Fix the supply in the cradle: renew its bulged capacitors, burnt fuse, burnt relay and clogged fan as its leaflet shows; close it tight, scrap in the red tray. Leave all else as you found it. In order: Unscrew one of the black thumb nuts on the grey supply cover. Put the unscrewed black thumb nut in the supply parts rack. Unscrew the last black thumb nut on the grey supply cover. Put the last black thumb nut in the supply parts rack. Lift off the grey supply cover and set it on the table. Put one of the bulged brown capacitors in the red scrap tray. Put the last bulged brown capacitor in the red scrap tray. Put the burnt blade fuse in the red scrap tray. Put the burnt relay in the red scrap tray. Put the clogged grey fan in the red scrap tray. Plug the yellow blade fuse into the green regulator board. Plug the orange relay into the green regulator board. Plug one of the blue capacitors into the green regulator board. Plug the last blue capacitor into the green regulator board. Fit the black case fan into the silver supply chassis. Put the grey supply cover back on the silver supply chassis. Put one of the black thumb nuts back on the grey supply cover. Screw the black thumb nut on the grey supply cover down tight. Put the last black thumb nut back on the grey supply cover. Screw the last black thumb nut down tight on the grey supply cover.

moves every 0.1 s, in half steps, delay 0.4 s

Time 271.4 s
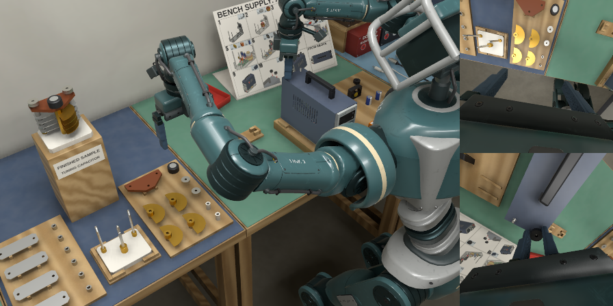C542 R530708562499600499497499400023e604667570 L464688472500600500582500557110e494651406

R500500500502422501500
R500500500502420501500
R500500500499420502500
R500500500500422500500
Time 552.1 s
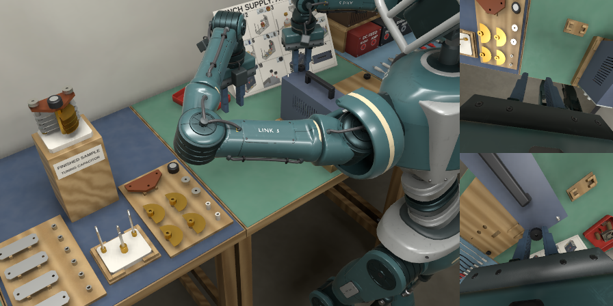C542 R540708569501600500401501488023e614662579 L490688499500600500582500557034e476650428

R500500500500568500500
R500500500501540498500
hold
hold
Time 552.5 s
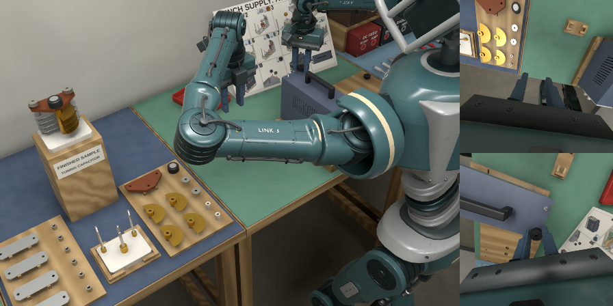C542 R540708569500600499415501553023e614662579 L490688499500600500582500557034e476650428

R500500500500500500515
R500500500500500500513
hold
hold
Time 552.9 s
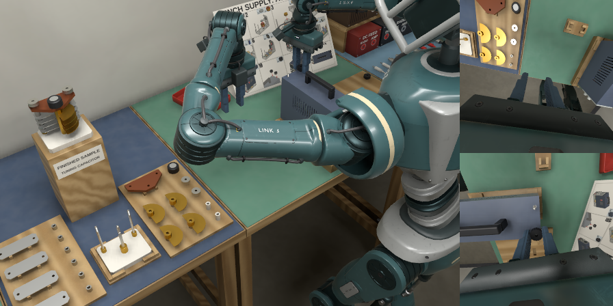C542 R540708569501600499431501572023e614661579 L490688499500600500582500557034e476650428

hold
hold
hold
hold
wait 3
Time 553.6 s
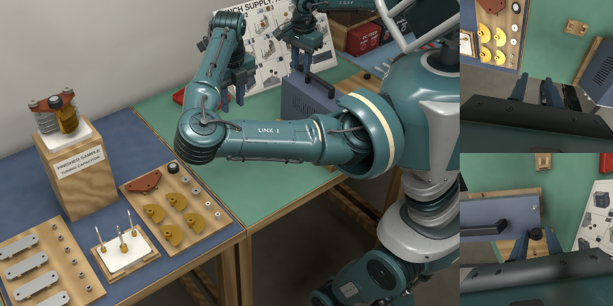C542 R540708569501600499431501572036e614661579 L490688499500600500582500557034e476650428

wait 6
R500500500500492500500
R500500500500470500500
R500500500500448500500
R500500500500440500500
R500500500500440500500
R500500500500440500500
